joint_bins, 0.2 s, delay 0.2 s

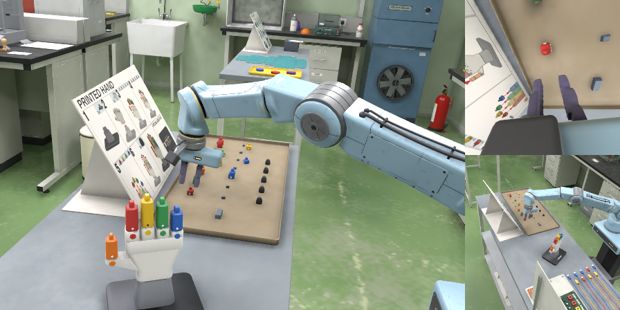R joints 21 69 -18 38 -2 82 32, 727 -307 962, 12 1 -99, -99 -3 -12, 24. Torso joints 582. Base. Camera 472 677 1430, 13 -92 -37, -98 -17 7

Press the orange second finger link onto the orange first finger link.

128 128 128 129 128 128 128 85 128 128 105 128
